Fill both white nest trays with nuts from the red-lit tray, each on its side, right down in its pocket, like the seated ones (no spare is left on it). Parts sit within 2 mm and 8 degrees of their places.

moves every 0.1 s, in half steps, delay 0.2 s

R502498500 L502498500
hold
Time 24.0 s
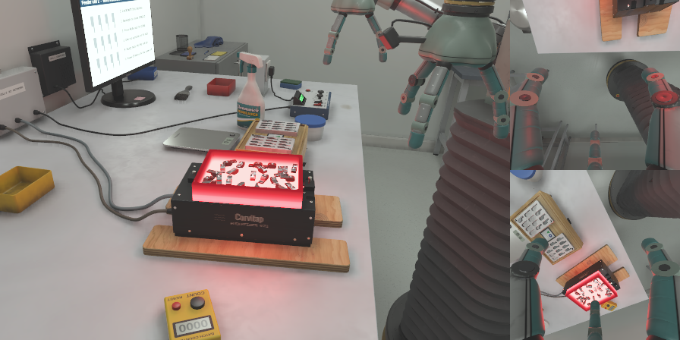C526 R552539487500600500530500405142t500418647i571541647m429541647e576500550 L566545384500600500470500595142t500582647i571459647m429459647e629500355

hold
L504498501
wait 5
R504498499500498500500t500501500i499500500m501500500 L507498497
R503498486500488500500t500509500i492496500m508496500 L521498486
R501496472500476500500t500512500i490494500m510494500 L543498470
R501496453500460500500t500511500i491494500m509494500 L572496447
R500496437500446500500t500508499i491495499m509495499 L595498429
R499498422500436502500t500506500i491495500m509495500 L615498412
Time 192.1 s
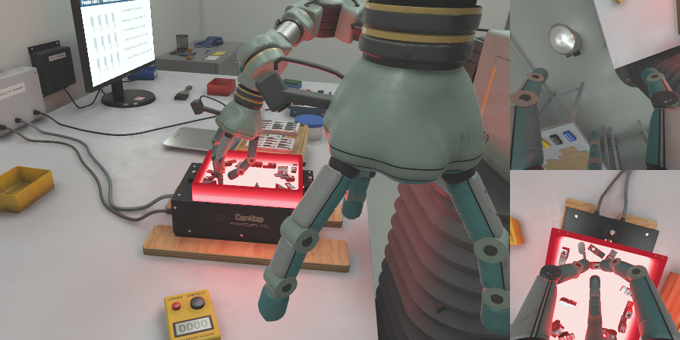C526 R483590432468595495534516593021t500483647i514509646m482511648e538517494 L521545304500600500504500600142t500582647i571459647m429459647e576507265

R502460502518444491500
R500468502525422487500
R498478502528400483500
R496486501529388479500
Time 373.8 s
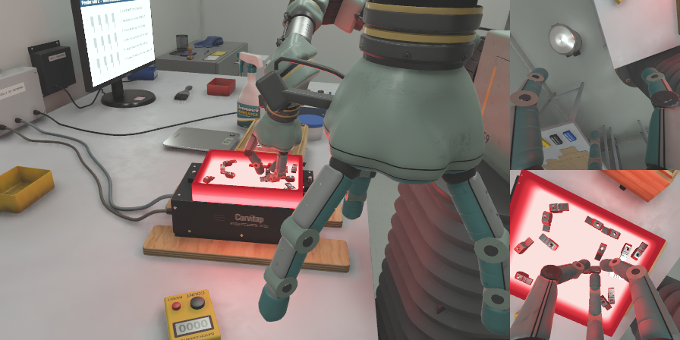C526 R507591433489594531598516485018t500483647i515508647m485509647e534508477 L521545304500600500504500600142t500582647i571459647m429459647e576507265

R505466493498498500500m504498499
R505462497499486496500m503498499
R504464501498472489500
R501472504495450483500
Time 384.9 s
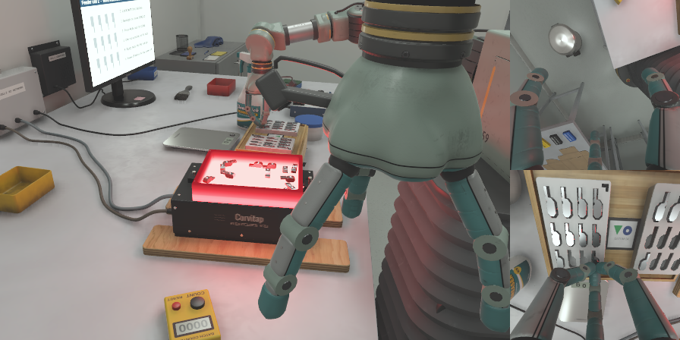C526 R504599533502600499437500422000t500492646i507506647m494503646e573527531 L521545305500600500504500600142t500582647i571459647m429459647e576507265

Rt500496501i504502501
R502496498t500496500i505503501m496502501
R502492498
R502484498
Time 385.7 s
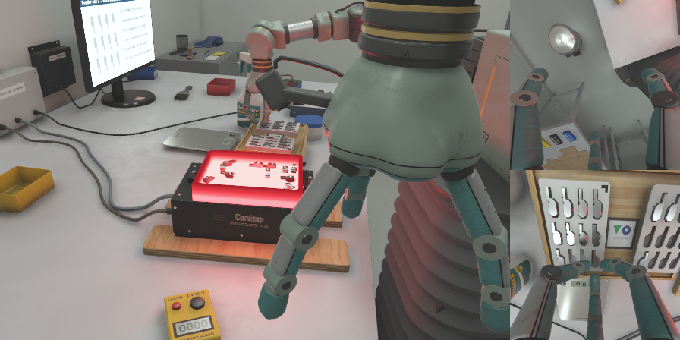C526 R504597533502600499437500422017t500484646i515509647m486508647e573526531 L521545305500600500504500600142t500582647i571459647m429459647e576507265

R479444355511444494500
R478456341514438492500e429448437
R477468335514434491500e417452423
R475474334513432488500
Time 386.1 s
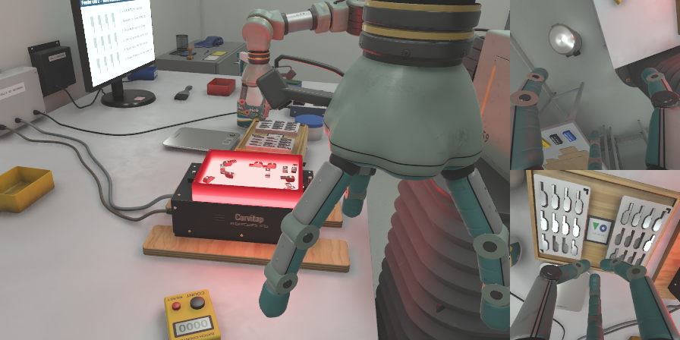C526 R501589519503600503454504411017t500483646i515509647m486508647e569520528 L521545305500600500504500600142t500582647i571459647m429459647e576507265

R476478332511432486500
R476482332511432484500
R476486330511432484500
R476488330510434482500
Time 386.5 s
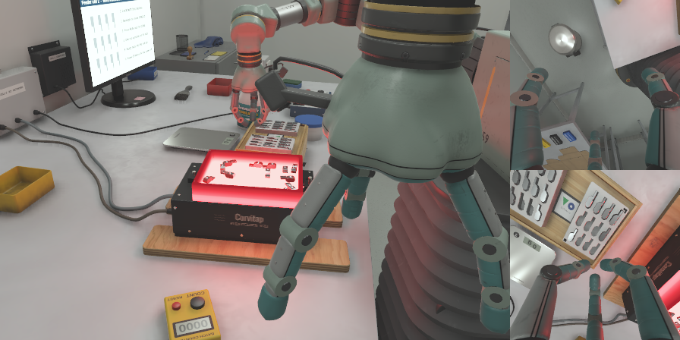C526 R497584492506599513490513401018t500483646i515509647m486508647e556512515 L521545305500600500505500600142t500582647i571459647m429459647e576507265

R476492332510434482500
R478494341508438481500
R481498356508444481500
R485500381505454485500
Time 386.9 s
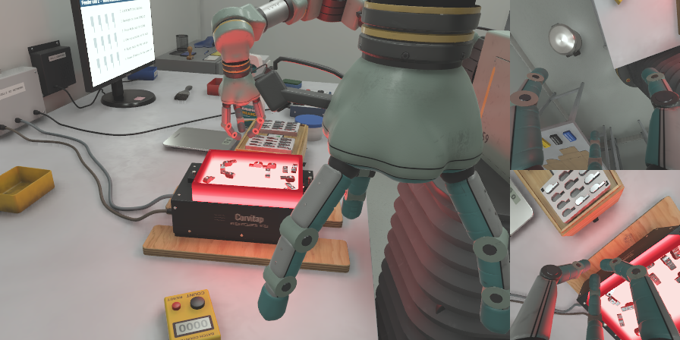C526 R492582465510597522529518406018t500483646i515509647m486508647e541508494 L521545304500600500505500600142t500582647i571459647m429459647e576507265

R489504408505464487500
R492506437502474490500
R497506463501484494500
R500502482
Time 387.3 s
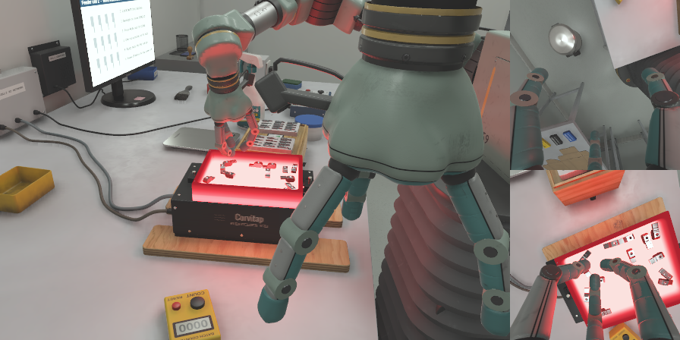C526 R488582444512595529556518419018t500483646i515509647m486508647e533508472 L521545304500600500504500600142t500582647i571459647m429459647e576507265

hold
hold
R502498500
hold
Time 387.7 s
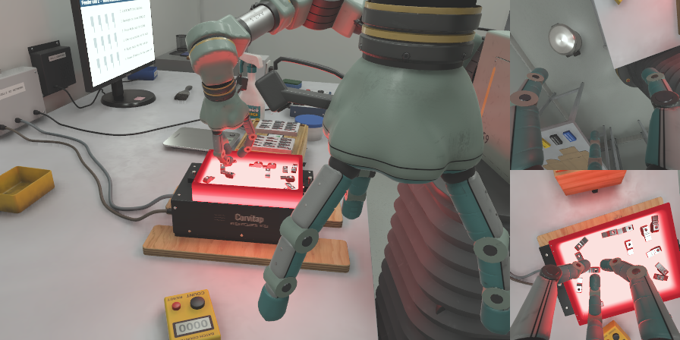C526 R488583439513594530562516423018t500483646i515509647m486508647e532509467 L521545304500600500505500600142t500582647i571459647m429459647e576507265

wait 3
R503498505
hold
R503498505
hold
hold
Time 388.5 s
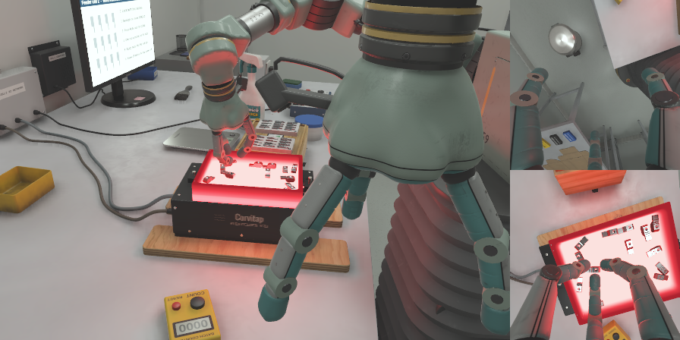C526 R488583439513595530562516423018t500483646i515509647m486508647e532509467 L521545304500600500504500600142t500582647i571459647m429459647e576507265

R504520503500498500500
R504538503
R504544503
R502534502
R500518498
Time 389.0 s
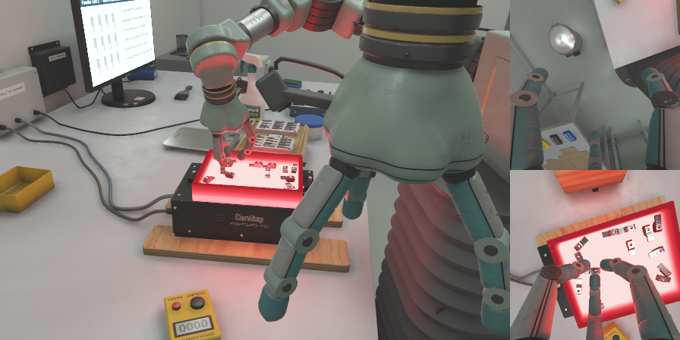C526 R488586439513594530562516423018t500483646i515509647m486508647e531511467 L521545304500600500504500600142t500582647i571459647m429459647e576507265

R499508496
R500504492m497502501
R498502491
R498502489m494504503
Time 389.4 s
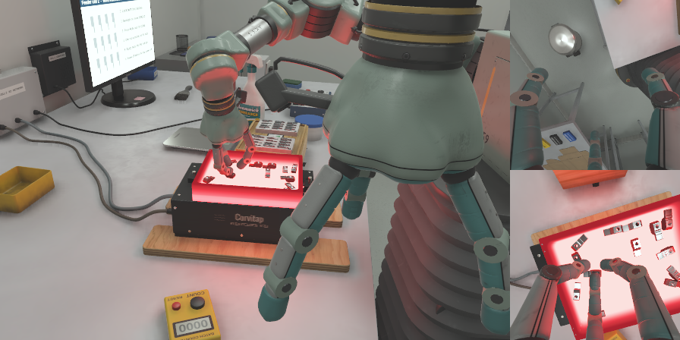C526 R487590438512594530562516423015t500483646i515509647m488506645e530514467 L521545304500600500504500600142t500582647i571459647m429459647e576507265

R498500489
R498500489m493504504
R498500491m492505504
R498498489m491505504
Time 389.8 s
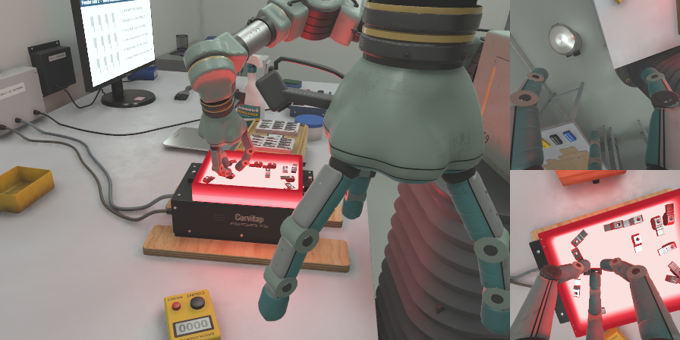C526 R487591437512594530562516423015t500483646i515509647m489506644e530514465 L521545304500600500504500600142t500582647i571459647m429459647e576507265

R498492489m490505504
R500482492m490506505
R501470496498498500500m494503503
R500462498494486497500m503499499
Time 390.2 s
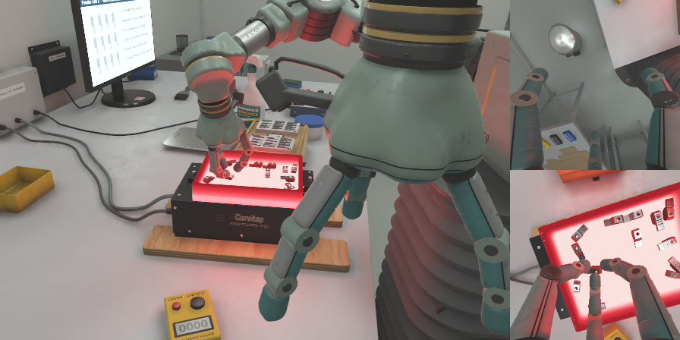C526 R486590435512595530562516423018t500483646i515509647m485508646e529514462 L521545304500600500504500600142t500582647i571459647m429459647e576507265

R504464501491472494500m505497498
R506472503483450491500m505497498
R505478505480432488500
R503484505474414485500
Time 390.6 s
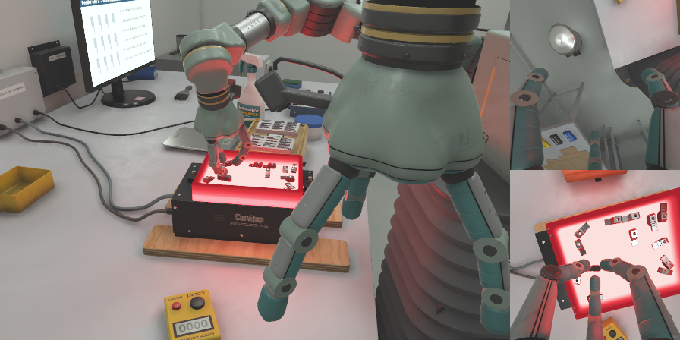C526 R485586434512595529567514427020t500483646i515509647m482510648e530512462 L521545304500600500505500600142t500582647i571459647m429459647e576507265

R503488505474404485500
R505494505472398488500
R505496507473396491500
R505500507473396493500
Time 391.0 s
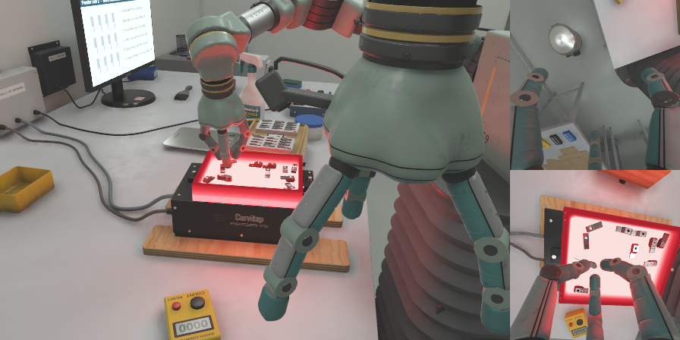C526 R486583434509597521592500461018t500483646i515509647m485509647e532509468 L521545304500600500504500600142t500582647i571459647m429459647e576507265

R505502505476396495500
R505506505478404498500
R505506505482414500500
R503506505485432503500
